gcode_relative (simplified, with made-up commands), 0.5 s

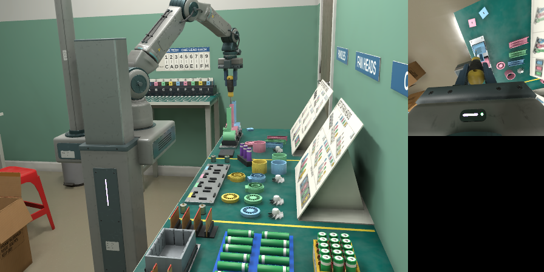R 593 -296 1063, 1 0 -100, -25 -97 0, 31. Base. Camera -1285 -548 1285, 95 20 -24, 20 -98 -4

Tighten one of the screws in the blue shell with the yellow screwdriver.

G91 G1 X-0.9 Y2.9 Z-0.6 A0.1 B-0.1 C59.1 S0.2
